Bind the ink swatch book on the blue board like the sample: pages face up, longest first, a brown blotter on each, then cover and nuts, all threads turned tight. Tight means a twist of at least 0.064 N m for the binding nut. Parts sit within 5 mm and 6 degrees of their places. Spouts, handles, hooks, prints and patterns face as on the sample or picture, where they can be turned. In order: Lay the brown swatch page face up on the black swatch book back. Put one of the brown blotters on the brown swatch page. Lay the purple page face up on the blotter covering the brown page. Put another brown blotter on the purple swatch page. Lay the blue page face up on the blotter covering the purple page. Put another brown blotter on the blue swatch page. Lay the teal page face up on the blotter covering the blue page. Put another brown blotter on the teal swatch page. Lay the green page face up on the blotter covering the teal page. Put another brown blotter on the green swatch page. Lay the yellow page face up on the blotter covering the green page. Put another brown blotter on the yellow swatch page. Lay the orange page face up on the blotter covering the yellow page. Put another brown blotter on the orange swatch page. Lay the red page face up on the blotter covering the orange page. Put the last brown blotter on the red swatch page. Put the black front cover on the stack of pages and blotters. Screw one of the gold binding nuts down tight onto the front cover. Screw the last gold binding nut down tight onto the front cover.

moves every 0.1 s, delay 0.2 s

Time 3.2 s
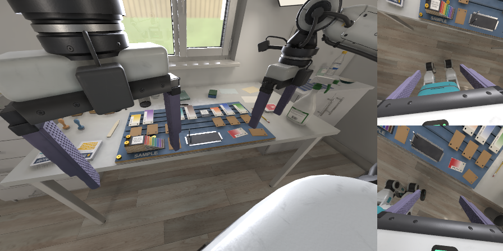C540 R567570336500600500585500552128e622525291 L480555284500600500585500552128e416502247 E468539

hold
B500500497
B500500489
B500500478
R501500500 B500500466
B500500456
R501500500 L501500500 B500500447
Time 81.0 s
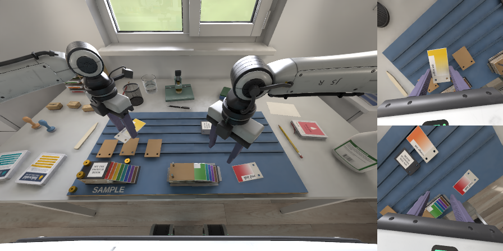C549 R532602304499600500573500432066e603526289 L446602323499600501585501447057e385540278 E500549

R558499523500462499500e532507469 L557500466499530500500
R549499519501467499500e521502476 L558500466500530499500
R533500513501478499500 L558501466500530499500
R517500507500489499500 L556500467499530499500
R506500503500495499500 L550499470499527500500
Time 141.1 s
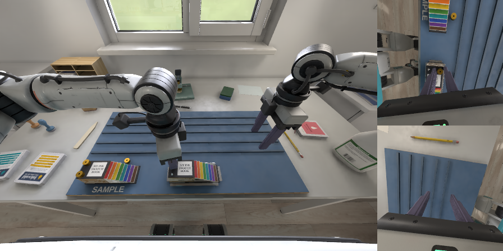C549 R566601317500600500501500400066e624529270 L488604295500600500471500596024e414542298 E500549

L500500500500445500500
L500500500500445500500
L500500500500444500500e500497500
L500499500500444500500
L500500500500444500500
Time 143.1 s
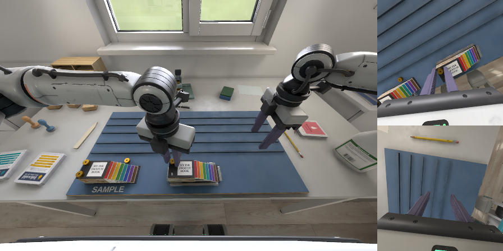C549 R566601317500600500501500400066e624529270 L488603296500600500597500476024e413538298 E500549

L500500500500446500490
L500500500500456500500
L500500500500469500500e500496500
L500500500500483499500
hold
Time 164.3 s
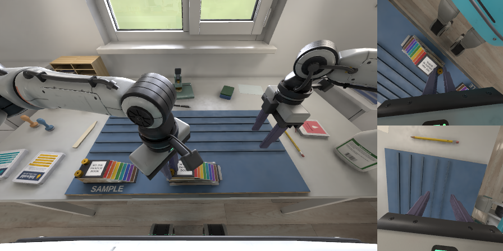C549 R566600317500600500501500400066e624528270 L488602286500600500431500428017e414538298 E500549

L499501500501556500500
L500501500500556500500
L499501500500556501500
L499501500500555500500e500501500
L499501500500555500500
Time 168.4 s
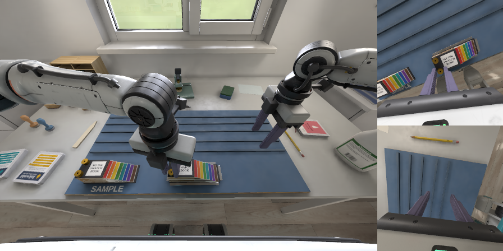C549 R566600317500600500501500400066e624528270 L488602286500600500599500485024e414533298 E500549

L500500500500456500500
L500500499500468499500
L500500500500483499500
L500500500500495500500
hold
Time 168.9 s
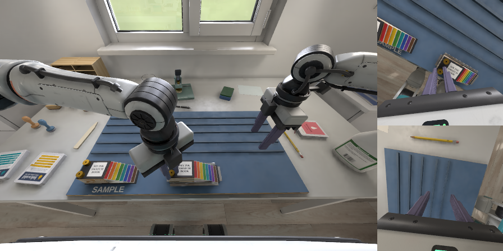C549 R566602317500600500501500400066e624528270 L488603286500600500575500566018e414533297 E500549

L500500500500500500494
hold
hold
L500500500500512500500
L500500500500525500500
L500500500500539500500e500500500
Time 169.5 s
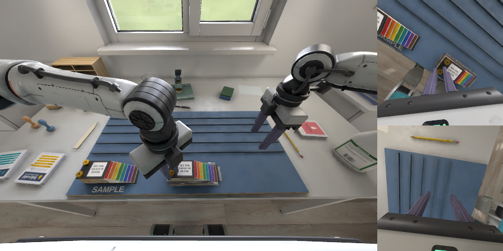C549 R566601317500600500501500400066e624528270 L488603286500600500572500570018e414533297 E500549

L500501500500550500500
L500501500500555500500
L500501500500556500500
L499501500501556500500
L499501500501555500500
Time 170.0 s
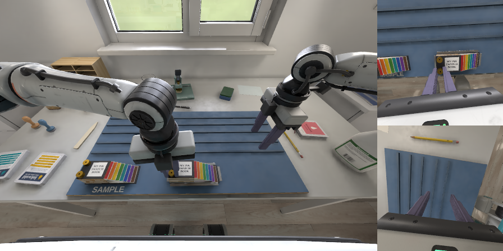C549 R566602317500600500501500400066e624528270 L488603286500600500600500500018e414534298 E500549

L499501500500555501500e500502501
Re499502501 L499501500500556501500
L499501500501556501500
L499501500501556500500e500502500
Re500500500 L498501500500556500500
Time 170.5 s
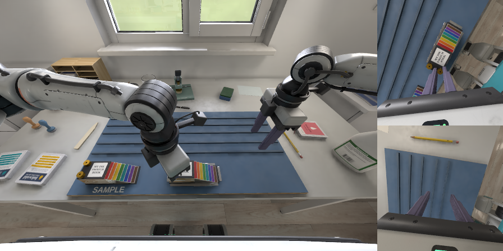C549 R566602317500600500501500400066e624529270 L489604286500600500549500413018e414537298 E500549

L498501501500555501500
L499501501501555501500e501500500
L499501501501556500500
L499501501501556500500
L499501501501555500500
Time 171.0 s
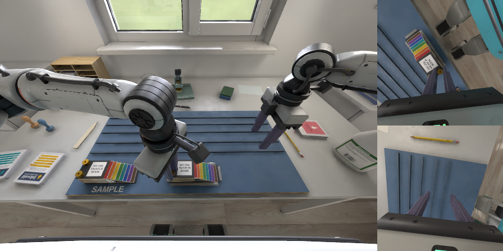C549 R566600317500600500501500400066e624528270 L489602286500600499448500414018e414537298 E500549

L499501501501556500500e500500500
L499501501501556500500
L499501501501555500500
L499501502500555500500
L500501501500556500500
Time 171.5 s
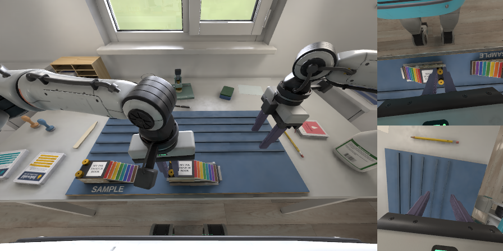C549 R566601317500600500501500400066e624529270 L488603286500600500400500503018e414539298 E500549

L500501501501556500500
L500501501501556500500e500501501
L500501501500554500510
L500501501500544500506
L500501501501531500500
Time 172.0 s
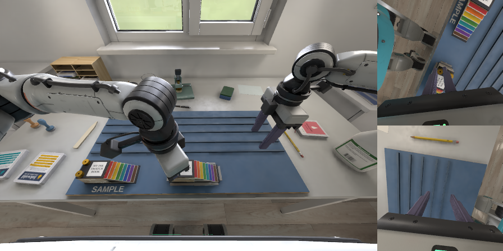C549 R566601317500600500501500400066e624529270 L488603286500600500454500589018e414541298 E500549

L500501501501517500500
hold
hold
hold
hold
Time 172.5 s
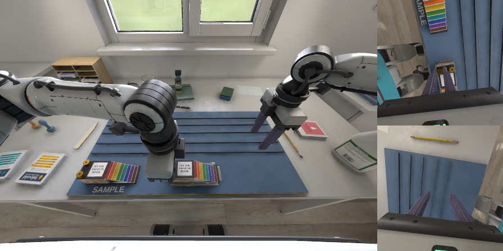C549 R566602317500600500501500400066e624529270 L488604286500600500502500600018e414542298 E500549

hold
hold
L500500500500488500500
L500499500500475500500
L500499500500461500500e500497501
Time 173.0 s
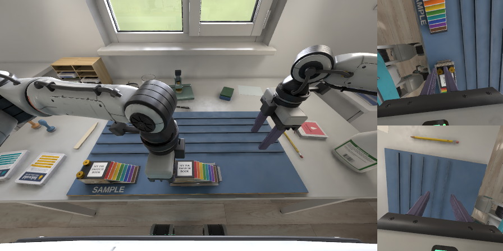C549 R566602317500600500501500400066e624529270 L488604286500600500499500600024e415542298 E500549

L500500500500450500500
L500500500500445500500
L501499500500444499500e499496500
Re500503500 L501499500500444499500
L500500500500445500500e499496500
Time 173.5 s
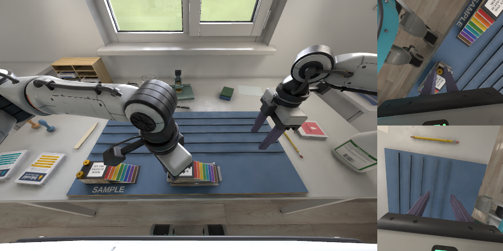C549 R566602317500600500501500400066e624529270 L488604286500600500424500565024e415542298 E500549

L499500500499445500500
L500499500500444500500
L500501500500444500500
L500500500500444500500e500496500
L500500500499444500500
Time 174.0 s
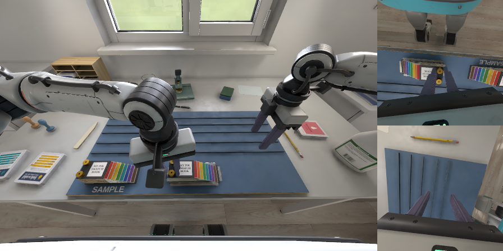C549 R566601317500600500501500400066e624529270 L488603286500600500406500466024e414539298 E500549

L500500500500445500500
L500500500500445500500e500496500
L500500500500444500500
L500500500499444500500
L500500500499444500500e499494499
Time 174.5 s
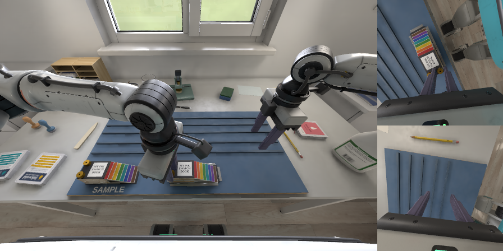C549 R566602317500600500501500400066e624529270 L488604286500600500483500401024e414538298 E500549

L500500500500444500500
L500500500500445500500
L500499499500445500500
L500500500500444500500
L500500500500444500500
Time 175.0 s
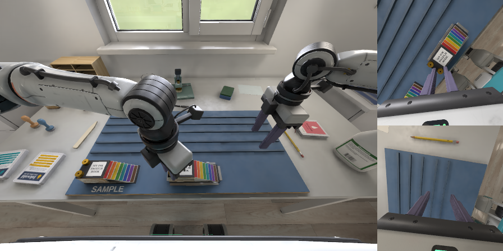C549 R566600317500600500501500400066e624529270 L488603286500600500577500437024e414534298 E500549

L500500500500444500500
L500500500500444499500e499494499
L500500500500447499490
L500500500500456500500
L500501500499468500500
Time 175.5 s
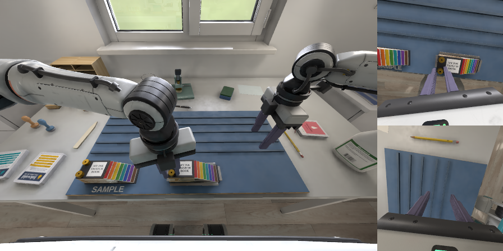C549 R566601317500600500501500400066e624529270 L488603286500600500593500536024e414533297 E500549

L500500500500483500500
hold
L500500500500500500500
hold
L500500500500500500494
hold
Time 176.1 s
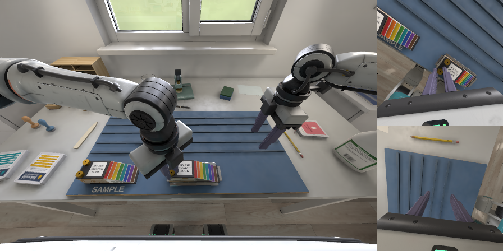C549 R566601317500600500501500400066e624529270 L488603286500600500572500570018e415532297 E500549

hold
L500500500500512500500
L500500500500526500500
L500501500500539500500
L500501500500550500500e499502500
L500501500500555500500
L499501500500555500500
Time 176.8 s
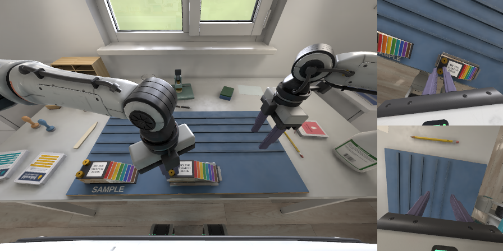C549 R566601317500600500501500400066e624529270 L488603286500600500592500540018e414533298 E500549

L499501500500555500500
L499501500500556500500
L499501500500556501500e501503501
L499501500500556501500
L499501500501556501500
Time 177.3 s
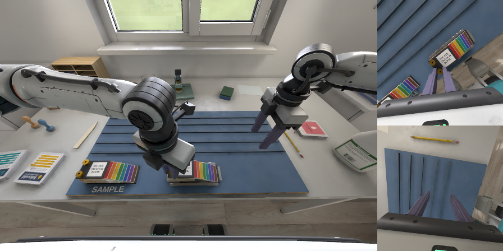C549 R566601317500600500501500400066e624529270 L489603286501600500580499441018e414536298 E500549

L499501500501555500500
L499501500500555500500e500502500
Re500502500 L498501501500556501500
L499501501501556501500e500500500
Re500503500 L499501501501555500500
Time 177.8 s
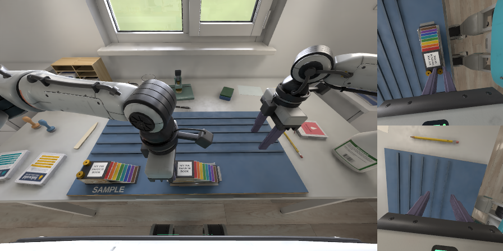C549 R566602317500600500501500400066e624529270 L489604286501600500488500401018e414539298 E500549

L499501501501556500500
L499501501501556500500
L499501501501555500500
L499501501501555500500
L499501501501556500500
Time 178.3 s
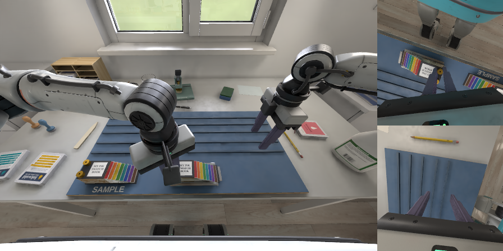C549 R566601317500600500501500400066e624530270 L489604286500600500408500462018e414538298 E500549

L499501501501556500500
L500501501500556500500
L500501501500556501500
L500501501501555500500e501500500
L500501501501553500510
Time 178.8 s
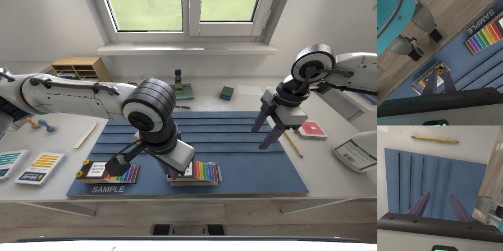C549 R566601317500600500501500400066e624530270 L488604286500600500421500562018e414541298 E500549

L500501501500544500506
L500501501500532500500
L500501501500517500500
hold
hold
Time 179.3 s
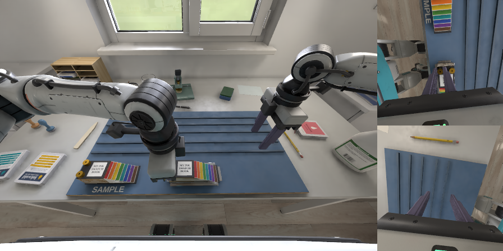C549 R566601317500600500501500400066e624530270 L488604286500600500497500600018e414541298 E500549

hold
hold
hold
L500500500500489500500
L500500500500475500500
L500500500500461500500
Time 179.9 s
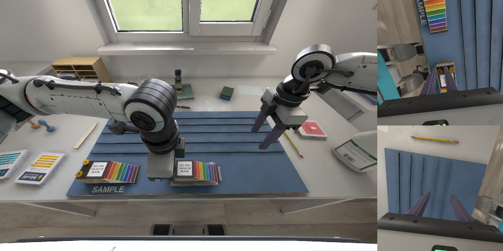C549 R566601317500600500501500400066e624530270 L488604286500600500499500600024e414542298 E500549

L500499500500450500500e499496500
L500499500500445500500
L500500500500444500500
Re499500500 L500500500500444500500e500496500
L500500500500445500500
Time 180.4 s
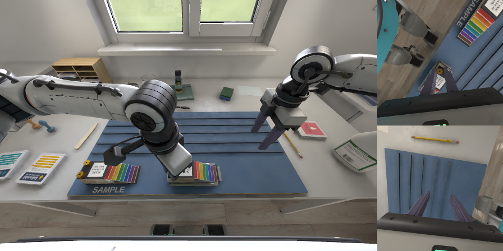C549 R566602317500600500501500400066e624530270 L488604286500600500424500565024e414541298 E500549

L500500500500445500500
L500500500500444500500
L500500500500444500500
L500500500500444500500e500495500
L500500500500444500500
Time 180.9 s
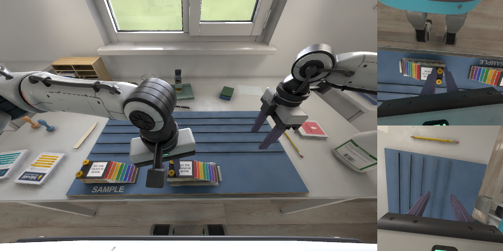C549 R566601317500600500501500400066e624529270 L488604286500600500406500466024e414539298 E500549

L500500500500444500500
L500500500499445500500e500495499
L500500500499445500500
L500499500500444500500
L500499500500444500500
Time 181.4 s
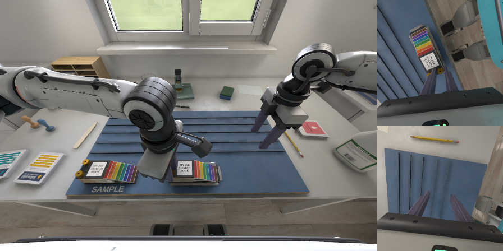C549 R566600317500600500501500400066e624528270 L488602286500600500483500401024e414536298 E500549

L500501499500445500500
L500500500500444500500
L500500500500444500500
L500500500499444500500
L500500500499445500500
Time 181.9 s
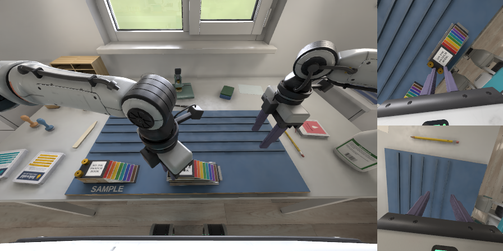C549 R566600317500600500501500400066e624528270 L488602286500600500578500437024e414534298 E500549

L500500500500445500500e499493500
L500500500500444500500
L500500500500446500490
L500501500500456500500
L500500500500469500500
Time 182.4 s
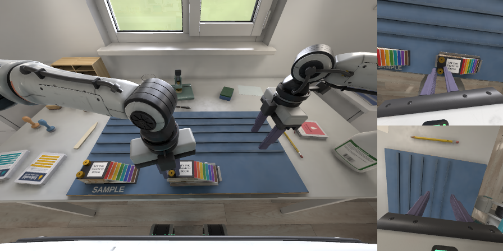C549 R566602317500600500501500400066e624529270 L488604286500600500593500536024e414533298 E500549

L500500500500483500500
hold
L500500500500499499494
hold
hold
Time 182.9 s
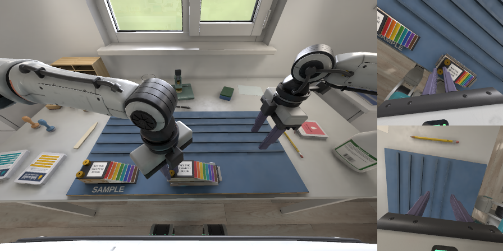C549 R566601317500600500501500400066e624529270 L488604286500600500572500570018e415532297 E500549

hold
L500500500500512500500
L500500500501526500500
L500501500501539500500
L500501500500550500500e501501500
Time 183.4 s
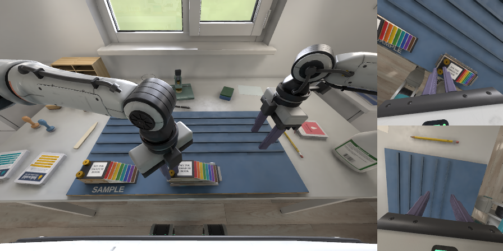C549 R566601317500600500501500400066e624529270 L488604286500600500580500560018e414533297 E500549

L500501500500555500500
L500501499500555500500
L499501499500555501500
L499501500500556501500
L499501500500556500500
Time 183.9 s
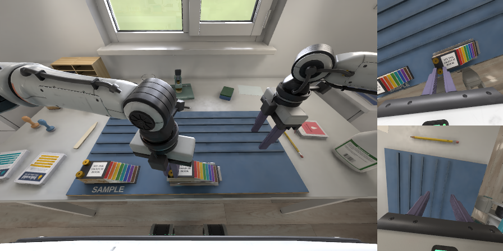C549 R566601317500600500501500400066e624529270 L489603286500600500595500469018e414534297 E500549

L499501500500555500500e499502500
L499501500501555500500
L499501500501556501500
L498501500501556501500
L498501501500555500500
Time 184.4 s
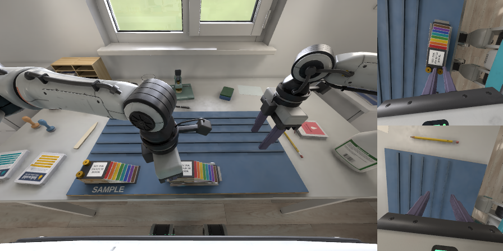C549 R566602317500600500501500400066e624529270 L489604286501600500520500402018e414536298 E500549

L498501501500555500500e499500499
L498501501501556501500
L499501501501556501500
L500501501501555500500
L500501500500555500500
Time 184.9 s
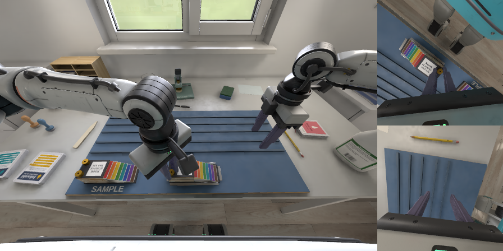C549 R566600317500600500501500400066e624529270 L488603286500600500425500434018e414537298 E500549

L500501500500556500500e500500500
L500501500500556500500
L499501500500554500500
L499500500500545500500
L499500500500532500500
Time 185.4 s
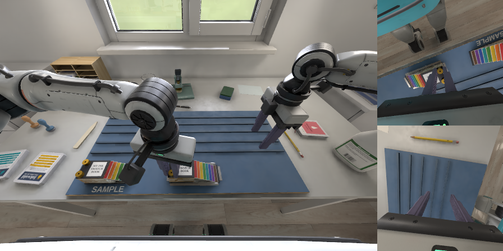C549 R566601317500600500501500400066e624529270 L489603286500600500405500532019e415539298 E500549

L499500500500517500500
hold
hold
L499500501500501500510
L499500501500501500506
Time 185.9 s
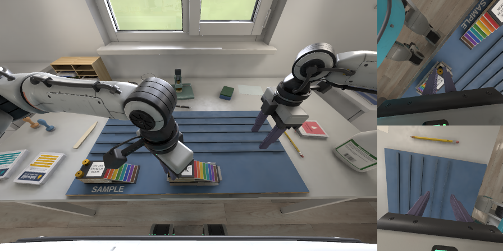C549 R566601317500600500501500400066e624529270 L488603286500600500425500566018e414540298 E500549

hold
hold
hold
L501497500
L500494500
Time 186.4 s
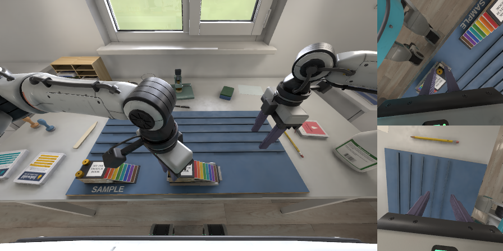C549 R566601317500600500501500400066e624529270 L488603286500600499426500567028e414540298 E500549

L499493500
L496495502501499500540
L485498508501498500540
L472500515500497500540
L457500522499496500540e457501477
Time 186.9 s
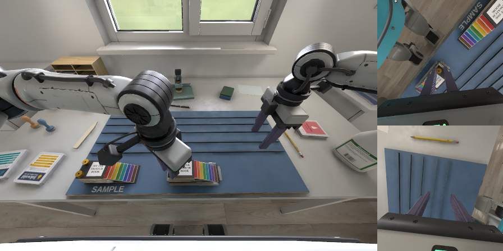C549 R566601317500600500501500400066e624529270 L487601287500600500425500566024e413539298 E500549

L447500527500496500526e449500468
L442500530500495500500e451500463
L441500530500495501500
L442499531501495501500
L443500530501495501500
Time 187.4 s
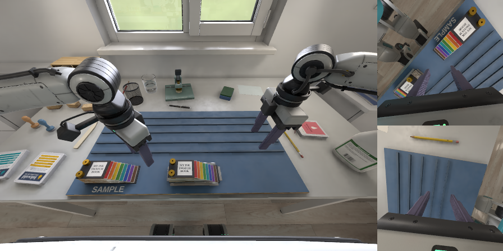C549 R566601317500600500501500400066e624529270 L460601301501600499420501560067e390539283 E500549

L448501526500495501500
L457500522500496501500
L472500515
L486500507501499501500
L496500503
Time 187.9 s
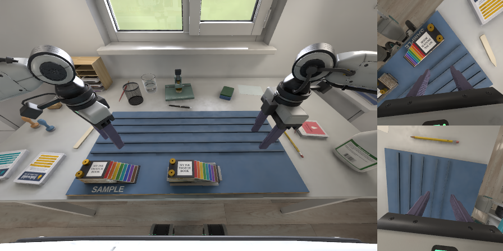C549 R566601317500600500501500400066e624529270 L433601314500600500415501553067e376541267 E500549

L499500501500499500500
hold
L501500500500500500500
hold
hold
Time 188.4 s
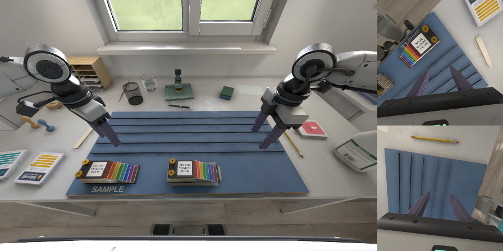C549 R566601317500600500501500400066e624529270 L431601316500600500415500552067e375541266 E500549

hold
hold
hold
hold
hold
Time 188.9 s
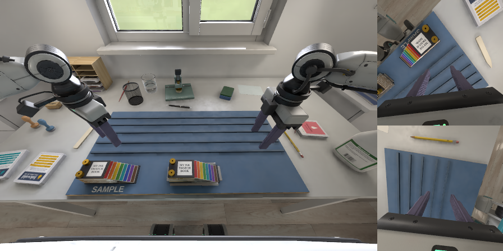C549 R566601317500600500501500400066e624529270 L431601316500600500415500552067e375541266 E500549

hold
hold
hold
hold
hold
